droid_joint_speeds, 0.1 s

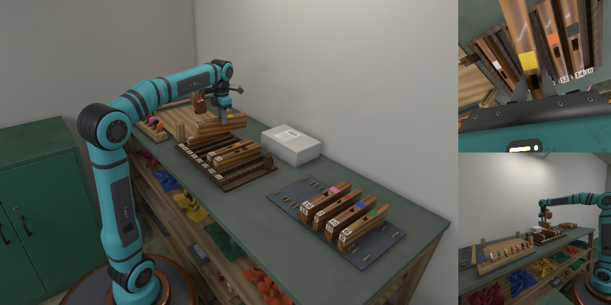R joints -22 -2 92 0 89 -152, 602 213 1047, 0 -1 -100, -11 -99 1, 26. Base. Camera -12 -847 1610, 45 73 -51, 85 -53 -1

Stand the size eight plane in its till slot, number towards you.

[-0.05, 0.01, 0.15, -0.01, -0.16, -0.20, 1.00, 0.000, 0.000, 0.00]
